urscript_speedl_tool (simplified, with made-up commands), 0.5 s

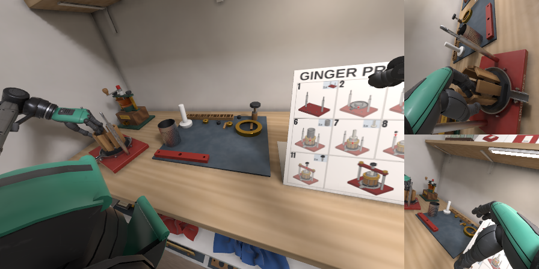R 192 95 100, -48 77 42, -13 -54 83, 96, tips 15 -12 123, 21 106 124, 4 106 125, -13 107 122, -28 104 102. L -502 246 465, -2 96 28, -98 3 -20, 17, tips 15 -31 125, 24 -63 126, 6 -62 126, -9 -40 63, -21 -39 56. Base. Head 46 26. Camera 367, -10 57 81, 99 17 0

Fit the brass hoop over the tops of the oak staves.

right: speedl(in_tool([0.000, 0.000, 0.000, 0.00, 0.00, 0.00]), a=5)
right: rq_move(0)
right: set_thumb([0.000, 0.000, 0.000])
right: set_index([0.000, 0.000, 0.000])
right: set_middle([0.000, 0.000, 0.000])
right: set_ring([0.000, 0.000, 0.000])
right: set_little([0.000, 0.000, 0.000])
left: speedl(in_tool([-0.030, -0.040, -0.075, -0.03, 0.03, -0.15]), a=5)
left: rq_move(172)
left: set_thumb([0.000, 0.014, 0.000])
left: set_index([0.000, -0.013, 0.000])
left: set_middle([0.000, -0.016, 0.000])
left: set_ring([-0.002, -0.001, 0.006])
left: set_little([0.000, 0.000, 0.002])
set_base([0.000, 0.000, 0.000])
set_head([0.00, 0.00])
